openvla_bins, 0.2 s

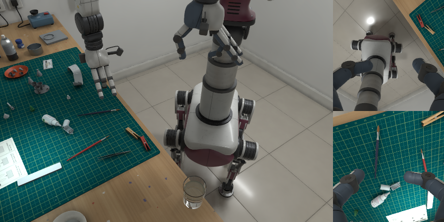R -245 -104 965, 2 80 61, 41 55 -73, 56, tips 0 -45 144, 23 100 131, 0 28 131, -23 100 131. L 88 -146 675, -1 73 69, -98 -14 14, 57, tips 0 46 144, 23 -102 130, 0 -29 131, -23 -102 130. Camera 756, 1 -72 -69

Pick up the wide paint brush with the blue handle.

122 151 152 126 147 141 84 128 133 123 128 128 128 128 127 129 128 128 128 128 128 128 128 128 128 84 128 123 121 128 128 128 128 129 128 128 128 128
